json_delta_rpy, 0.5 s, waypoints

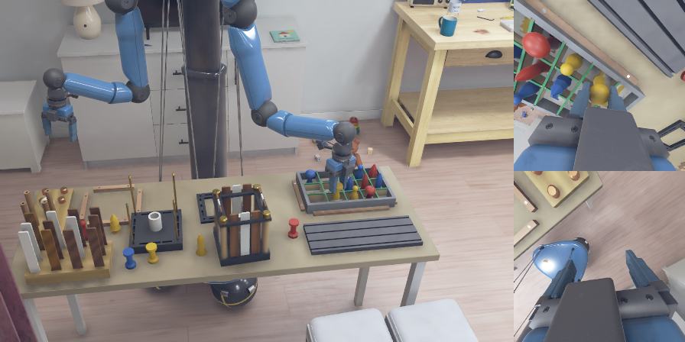R 312 -410 161, 8 -7 -99, 0 -100 7, 94. L 222 617 86, 0 0 -100, 76 -65 0, 35. Base. Camera 1713 734 1226, -78 -21 -59, -28 96 1

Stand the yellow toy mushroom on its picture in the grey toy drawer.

{"right": {"position": {"x": -0.1, "y": 0.5, "z": 0.2}}, "left": {"position": {"x": 0.2, "y": 0.5, "z": -29.5}, "rotation": {"roll": 0.0, "pitch": -0.1, "yaw": 0.0}, "grip": 0.27}, "base": {"forward": -0.6, "left": 0.3, "turn_left": 0.0}}
